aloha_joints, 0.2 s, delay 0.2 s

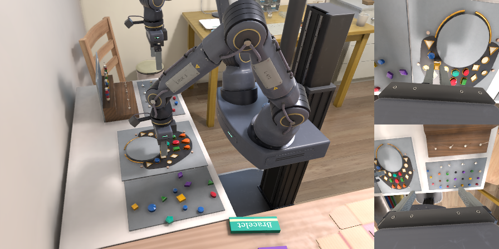R joints -12 12 6 98 -21 77 24, 408 -179 1034, 0 0 -100, 0 -100 0, 110. L joints -16 38 -2 105 -26 45 34, 447 117 839, 0 0 -100, -1 -100 0, 14. Torso joints 463. Camera 555 830 1497, -21 -77 -61, -97 26 0
[-0.274, 0.666, -0.038, 1.828, -0.459, 0.787, 0.587, 0.12, -0.213, 0.209, 0.097, 1.719, -0.362, 1.342, 0.415, 1.00, 0.463]

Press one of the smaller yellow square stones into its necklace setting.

[-0.277, 0.688, -0.043, 1.838, -0.469, 0.758, 0.594, 0.00, -0.213, 0.209, 0.097, 1.719, -0.363, 1.341, 0.415, 1.00, 0.463]
